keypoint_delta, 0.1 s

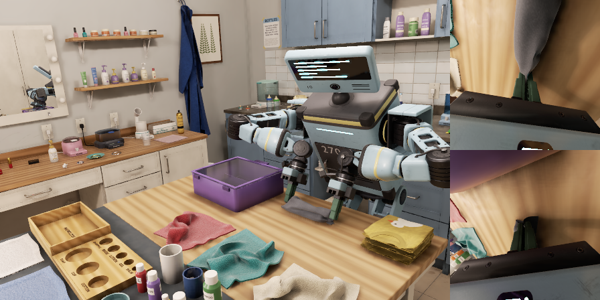R 211 591 1303, -35 90 -27, 70 44 56, 3. L 344 591 1135, -36 89 -28, 69 46 56, 4. Base. Camera 619, -2 27 96, 100 7 0

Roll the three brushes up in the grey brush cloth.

R500498500519513514514506510 L500499501519508515512509509 B500500500
